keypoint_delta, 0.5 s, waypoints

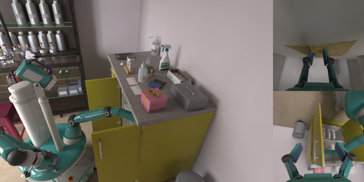R -394 857 516, 49 79 38, -61 0 79, 96. L 224 1104 1038, 60 72 36, -51 0 86, 28. Camera 1124, 3 56 83, 100 -5 0

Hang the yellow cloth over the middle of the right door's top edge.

R500500500500500499502500500 L497503498509502482487502517
